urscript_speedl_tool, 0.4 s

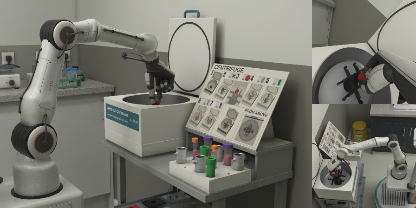R 1 332 1821, 0 100 0, 46 0 89, 13, tips 20 43 177, 22 92 179, 10 63 99, -14 58 88, -31 58 80. Base. Camera 531, 0 19 98, 100 0 0

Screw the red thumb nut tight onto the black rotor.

speedl(in_tool([0.000, 0.000, 0.000, 0.00, 0.00, 0.00]), a=5)
rq_move(220)
set_thumb([-0.022, -0.021, 0.003])
set_index([0.018, 0.018, 0.002])
set_middle([0.000, 0.000, 0.000])
set_ring([0.000, 0.000, 0.000])
set_little([0.000, 0.000, 0.000])
set_base([0.000, 0.000, 0.000])
